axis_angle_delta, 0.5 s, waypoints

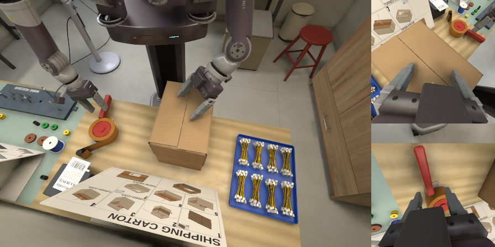R 394 -270 80, 20 25 -95, 6 96 27, 59. L 488 113 212, 24 -59 -77, -93 -37 -1, 94. Base. Camera 818 96 680, -48 1 -88, 4 100 -1

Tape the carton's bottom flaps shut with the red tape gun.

right position: 0.1 -0.1 -0.5; rotation: -0.99 0.01 -0.17 1.5
left position: 0.0 0.0 -0.4; rotation: 0.14 0.69 0.71 0.4; gripper: 9.4
base: 0.0 0.0 0.0
